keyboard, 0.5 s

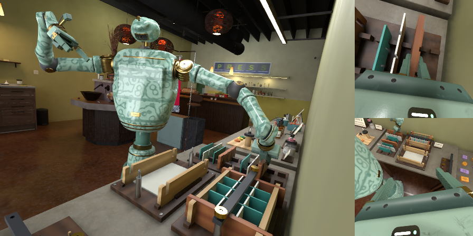R -437 -84 819, 75 62 -24, -15 -18 -97, 110. L 455 325 825, 36 80 48, 81 0 -59, 18. Base. Camera 1245, 2 18 98, 100 -10 0

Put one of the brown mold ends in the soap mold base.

L> a50 r68 s4 e13 x18
